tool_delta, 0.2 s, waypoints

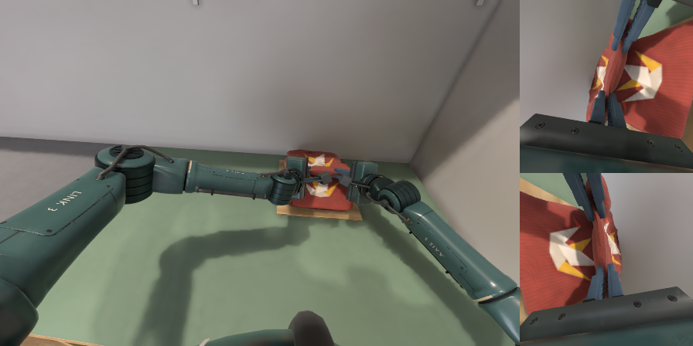R 245 413 507, -28 39 88, 4 -91 42, 7. L 145 407 513, 47 38 79, -2 91 -42, 7. Base. Head 11 39. Camera 517, 0 63 78, 100 0 0

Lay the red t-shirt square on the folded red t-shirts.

R504477491504500501497 L504522491495500498498
